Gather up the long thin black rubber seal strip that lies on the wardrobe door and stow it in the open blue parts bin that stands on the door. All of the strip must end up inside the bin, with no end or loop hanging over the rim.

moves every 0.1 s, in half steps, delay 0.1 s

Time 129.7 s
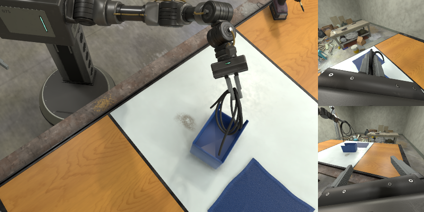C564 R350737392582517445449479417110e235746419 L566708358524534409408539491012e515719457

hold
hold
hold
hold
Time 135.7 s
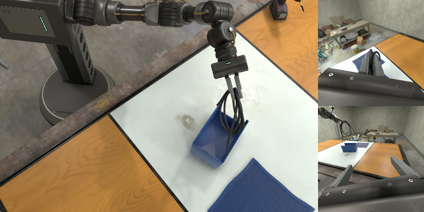C564 R350737392582517445449479417110e235746419 L566708358524534409408539491012e515719457

hold
hold
hold
hold
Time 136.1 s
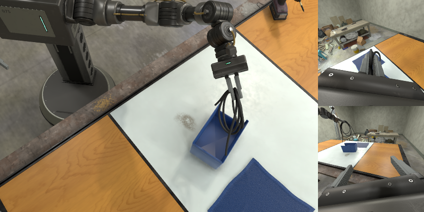C564 R350737392582517445449479417110e235746419 L566708358524534409408539491012e515719457

hold
hold
hold
hold
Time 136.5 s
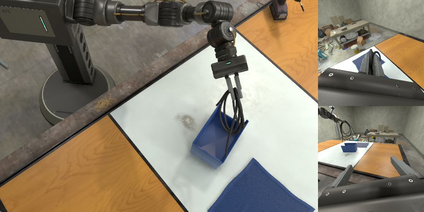C564 R350737392582517445449479417110e235746419 L566708358524534409408539491012e515719457

hold
hold
hold
hold
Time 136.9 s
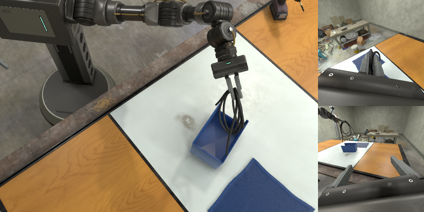C564 R350737392582517445449479417110e235746419 L566708358524534409408539491012e515719457

hold
hold
hold
hold
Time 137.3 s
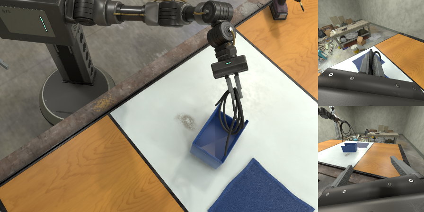C564 R350737392582517445449479417110e235746419 L566708358524534409408539491012e515719457

hold
hold
hold
hold
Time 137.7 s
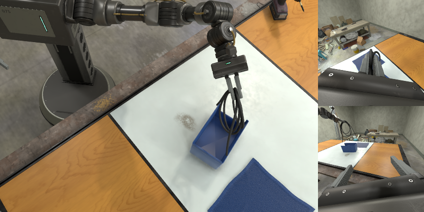C564 R350737392582517445449479417110e235746419 L566708358524534409408539491012e515719457

hold
hold
hold
hold
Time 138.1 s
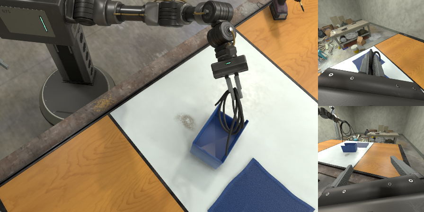C564 R350737392582517445449479417110e235746419 L566708358524534409408539491012e515719457

hold
L503512492492504494500
L508526483486504489500
L513540480479504484500
L513544480477506485500
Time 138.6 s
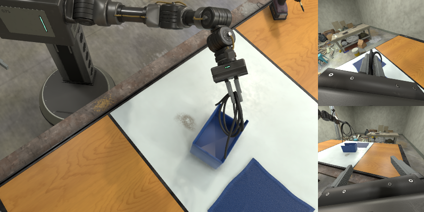C564 R350737392582517445449479417110e235746419 L567714355523522405412545489012e517728460

L511546489478504486500
L508546499483502487500
L504546518490498490500
L501544538499496494500
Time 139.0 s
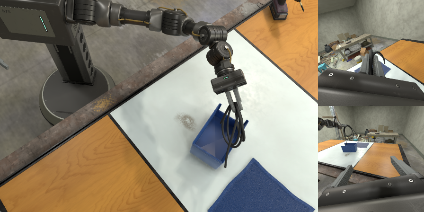C564 R350737392582517445449479417110e235746419 L569723355524511404415550485012e519741467

L499542554508494499500
L497544563513494503500
L494546564515496504500
L493546555515498504500
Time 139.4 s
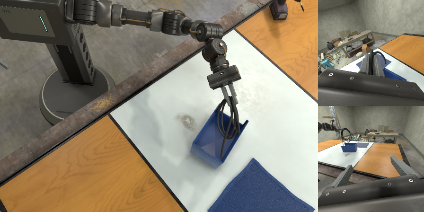C564 R350737392582517445449479417110e235746419 L569732367527519406415550486012e519751476

L491552541513506503500
L489558527511514499500
L486564512508522496500
L481568498505528494500e498514503
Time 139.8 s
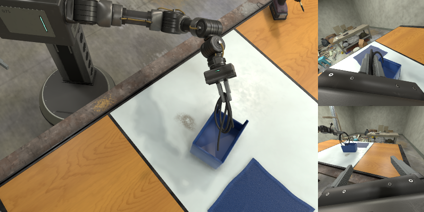C564 R350737392582517445449479417110e235746419 L566745374519527406414551497012e518755481

L480570490503532492500
L481570485502534494500
L481570485503532492500
L480568487505528494500
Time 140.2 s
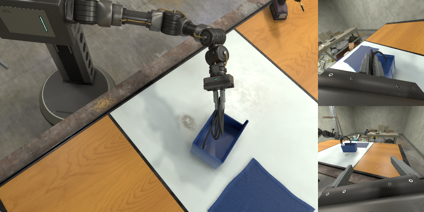C564 R350737392582517445449479417110e235746419 L562760371498528404419555518012e518755479

L480562490511520496500
L482554494517512498500
L482548497524502498500
L485542496528496499500
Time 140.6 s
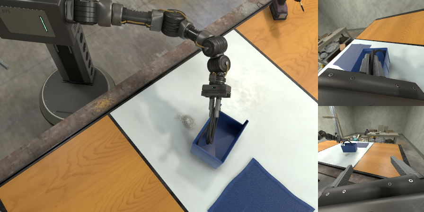C564 R350737392582517445449479417110e235746419 L559772369490539409422554532012e519751476

L488534496529488502500
L490530493530484503500
L497524490528480503500
L503518487525476504500
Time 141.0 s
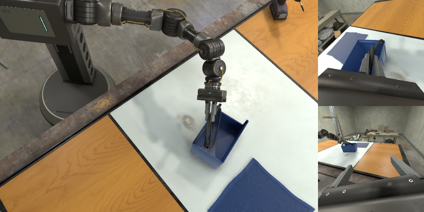C564 R350737392582517445449479417110e235746419 L557779367500559419417545532012e519747473

L507514485522472507500
L509510482520470507500
L511508483518470509500
L511506483517468508500
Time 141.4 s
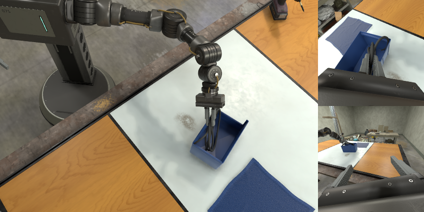C564 R350737392582517445449479417110e235746419 L559781364511569428410538521012e519741466

L512508481517468508500
L512510481514468508500
L513512483510468510500
L514516485506468509500
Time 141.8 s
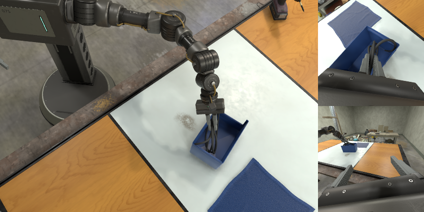C564 R350737392582517445449479417110e235746419 L562784360524577440405530500012e517735456

L515518487501470508500
L514518488497474508500
L513516490495478506500
L510512493496482505500
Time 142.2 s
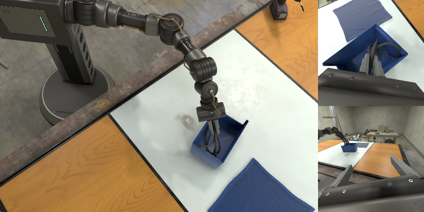C564 R350737392582517445449479417110e235746419 L565787358530577444405525484012e515734451

L505508496498490503500
hold
hold
hold
hold
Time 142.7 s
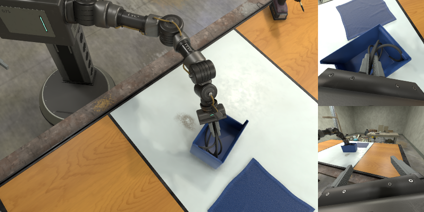C564 R350737392582517445449479417110e235746419 L565788357531577444405524480012e515734450

L499500502500500500538
hold
hold
hold
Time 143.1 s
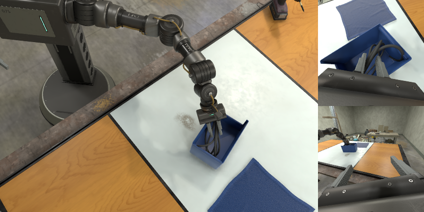C564 R350737392582517445449479417110e235746419 L565788357531577444405524480049e515734451

hold
hold
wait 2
L501498498499498502500
L508494496496492502500
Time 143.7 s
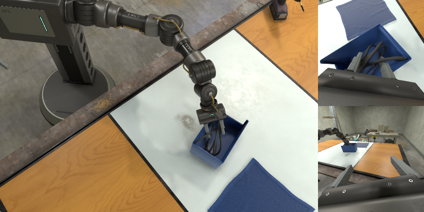C564 R350737392582517445449479417110e235746419 L565788357531577444405524480050e515734450

L518490493493484500500
L523486493490478500500
L524482491487476500500
L520478490487474500500
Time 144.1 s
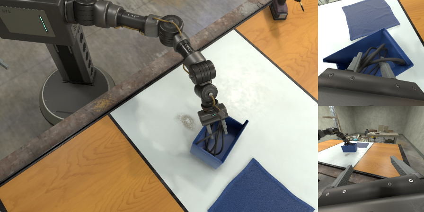C564 R350737392582517445449479417110e235746419 L569786356538574444408522467050e515734449

L514472495487476500500
L500464503486480499500
L487454510486482499500
L474446518486486499500
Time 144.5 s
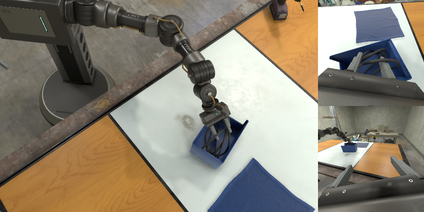C564 R350737392582517445449479417110e235746419 L571780355547568444415518451050e516734453

L463440522487488497500
L455438526487490497500
L452436526487492497500
L452436526488492499500
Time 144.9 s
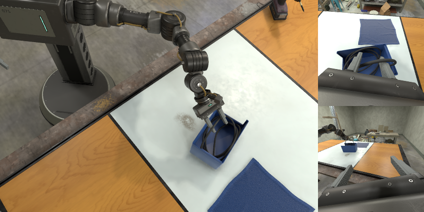C564 R350737392582517445449479417110e235746419 L562765361553561441420513441050e518737461

L453438525488494499500
L457444523490494497500
L461452521491494498500
L468458516493496500500
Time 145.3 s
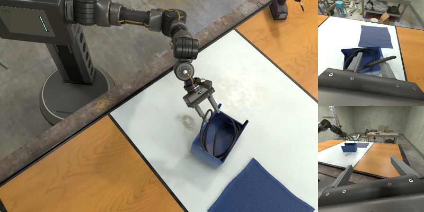C564 R350737392582517445449479417110e235746419 L554754365557555439423510437050e518738464

L476470512496496499500
L488484506497498500500
L496494502
hold
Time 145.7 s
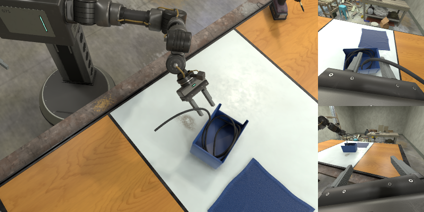C564 R350737392582517445449479417110e235746419 L549749367558553438424508435050e518737464

hold
hold
hold
hold
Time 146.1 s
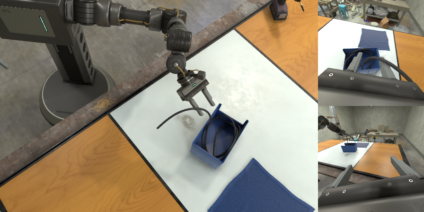C564 R350737392582517445449479417110e235746419 L550749367558553438424508435050e518737464

hold
hold
hold
hold
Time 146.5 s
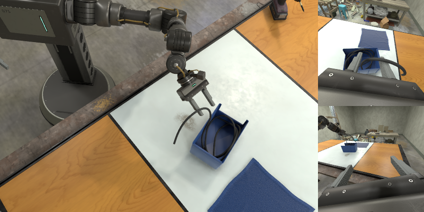C564 R350737392582517445449479417110e235746419 L550749367558553438424508435050e518737464

hold
hold
hold
hold
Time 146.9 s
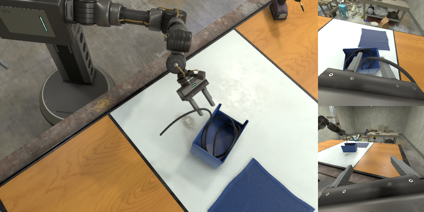C564 R350737392582517445449479417110e235746419 L550749367558553438424508435050e518737464

hold
hold
hold
hold
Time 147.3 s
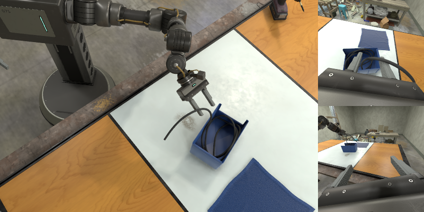C564 R350737392582517445449479417110e235746419 L550749367558553438424508435050e518737464

hold
hold
hold
hold
